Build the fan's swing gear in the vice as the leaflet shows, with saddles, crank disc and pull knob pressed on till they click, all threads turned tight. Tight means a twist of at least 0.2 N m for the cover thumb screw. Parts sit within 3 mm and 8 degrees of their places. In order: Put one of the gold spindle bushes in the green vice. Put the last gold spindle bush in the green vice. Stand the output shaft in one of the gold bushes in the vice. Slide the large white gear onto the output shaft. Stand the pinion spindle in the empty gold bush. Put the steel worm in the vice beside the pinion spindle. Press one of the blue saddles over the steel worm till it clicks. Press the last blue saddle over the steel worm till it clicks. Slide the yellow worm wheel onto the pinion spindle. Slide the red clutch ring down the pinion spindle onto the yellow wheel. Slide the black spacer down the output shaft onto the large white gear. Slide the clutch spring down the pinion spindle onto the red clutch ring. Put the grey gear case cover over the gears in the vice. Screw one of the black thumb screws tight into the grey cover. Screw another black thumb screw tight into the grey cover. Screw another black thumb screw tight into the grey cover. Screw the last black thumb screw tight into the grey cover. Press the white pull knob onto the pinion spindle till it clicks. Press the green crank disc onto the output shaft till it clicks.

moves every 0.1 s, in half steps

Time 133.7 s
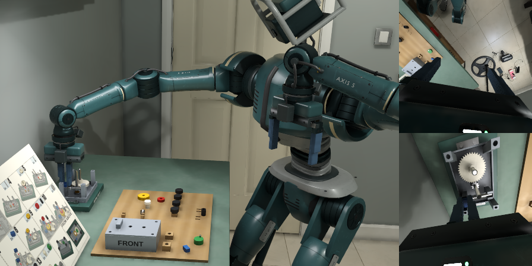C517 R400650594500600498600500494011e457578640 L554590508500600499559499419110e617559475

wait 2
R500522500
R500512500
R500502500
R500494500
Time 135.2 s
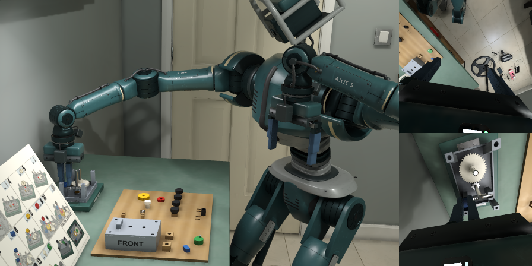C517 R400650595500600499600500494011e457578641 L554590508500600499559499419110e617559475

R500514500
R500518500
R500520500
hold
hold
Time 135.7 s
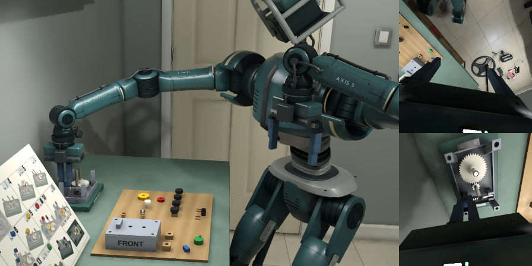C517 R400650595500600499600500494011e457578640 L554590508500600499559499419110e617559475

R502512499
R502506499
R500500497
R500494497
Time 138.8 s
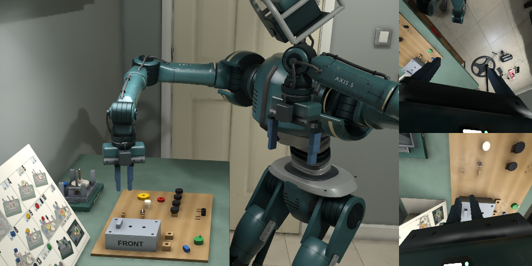C517 R454636556500600500597500524020e458566630 L554590508500600499559499419110e617559475

R593500430500484500500
R594500431500484500500
R594500431500484500500e523500427
R593502430500484500500e529498425
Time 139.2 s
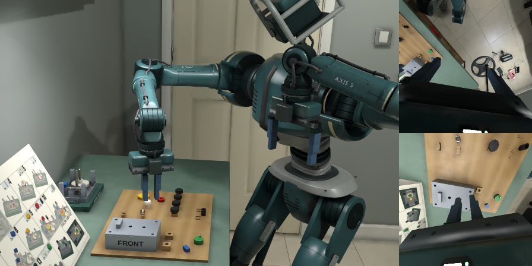C517 R474636542500600500593500536020e462566615 L554590508500600499559499419110e617559475

R590504430499484498500e535500420
R583518437499486498500
R574534445500488500500
R554554459500492500500
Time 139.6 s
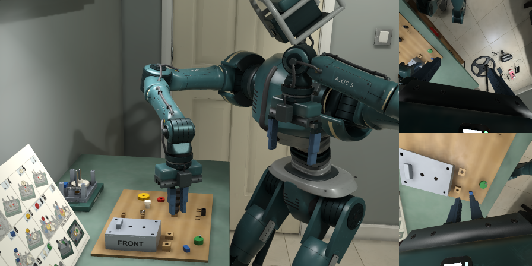C517 R491640529500600500589500545020e470569599 L554590508500600499559499419110e617559475

R535568474500494500500
R515568490
R506558495
R502534499
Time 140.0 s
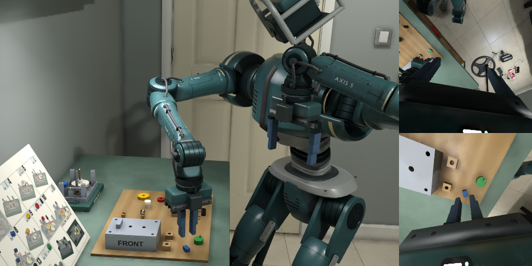C517 R496653526500600501588500547020e474577594 L554590508500600499559499419110e617559475

hold
hold
hold
hold
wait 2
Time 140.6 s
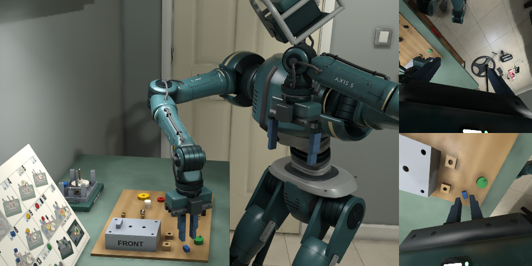C517 R496654526500600500588500547020e474578594 L554590508500600499559499419110e617559475

R499516498500498500504
R497534500e506512492
R497540500
R499532498
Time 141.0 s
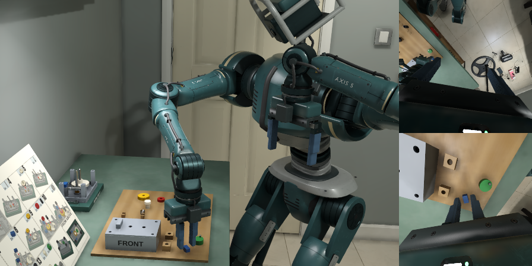C517 R496660525500600500588500548024e475580593 L554590508500600499559499419110e617559475

R502520499
R500508500
hold
hold
R500500500500500500476
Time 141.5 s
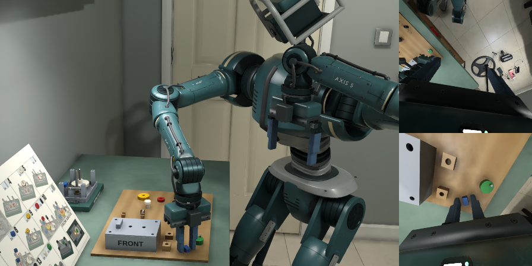C517 R496662525500600500588500548024e475582593 L554590508500600499559499419110e617559475

hold
hold
hold
hold
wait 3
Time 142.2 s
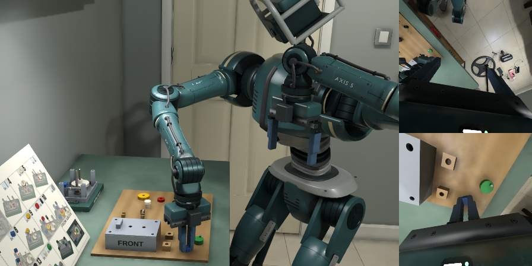C517 R496662525500600500588500548011e475582593 L554590508500600499559499419110e617559475

R500472500
R497442503
R489416509500502500500
R477408519500504500500
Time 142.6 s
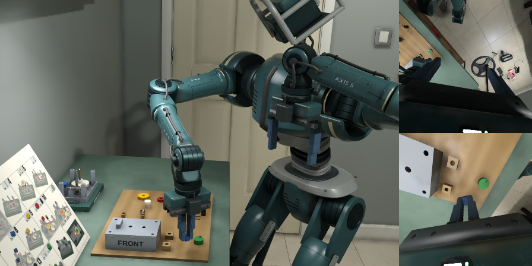C517 R495652526500600500588500548011e473576595 L554590508500600499559499419110e617559475

R460412533500508500500e468446546
R445426547502512499500e466448559
R433450560502514499500
R423472567502516499500
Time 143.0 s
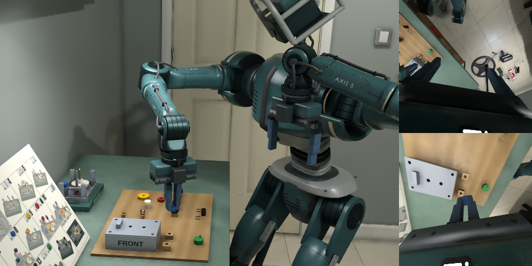C517 R486637533500600500591500542011e466566606 L554590508500600499559499419110e617559475

R417486570502516499500
R417496573500516500500
R419500571500516500500e478496577
R419502571500518500500e484492572
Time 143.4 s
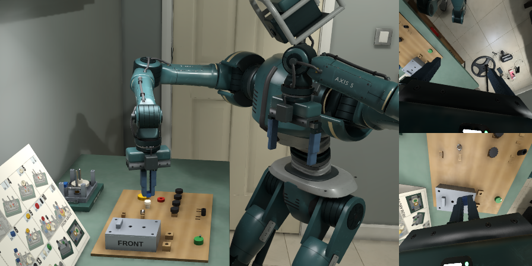C517 R467635550500600499595500530011e459566623 L554590508500600499559499419110e617559475

R416500571502518499500
R417500573502516499500
R416500571500516500500
R419502571501516502500
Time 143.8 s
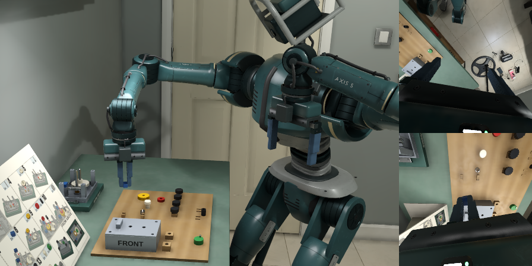C517 R451635562501600500598499520011e457566638 L554590508500600499559499419110e617559475

R419500571501518502500e500498554
R417498570501518502500e502494547
R416498571500516500500
R417502573500516500500
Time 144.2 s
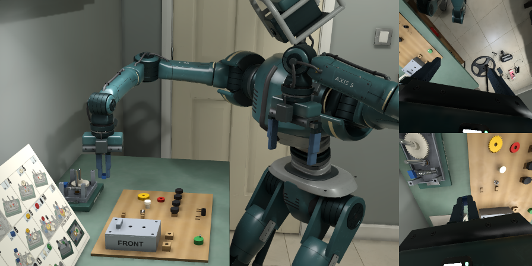C517 R431635579501600500600499506011e457566648 L554590508500600499559499419110e617559475

R419502571500516500500
R423508567501516502500
R444528548501512502500
R466550528e499516496
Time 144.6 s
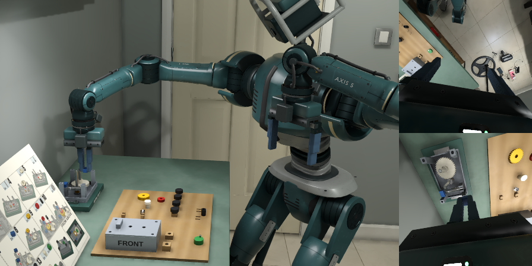C517 R416637592501600500600499495011e457569652 L554590508500600499559499419110e617559475

R486558511500502500500
R497552503
R502532499
hold
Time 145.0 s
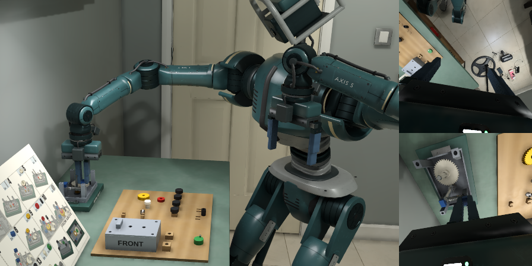C517 R414647593501600500600499494011e457573651 L554590508500600499559499419110e617559475

R500500500
hold
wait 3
R500510500
R498518501501500502500
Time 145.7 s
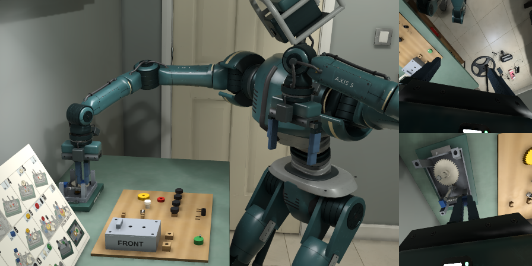C517 R414648593501600500600499494011e457573651 L554590508500600499559499419110e617559475

R500520500
R500514500
R500514500
R500518500
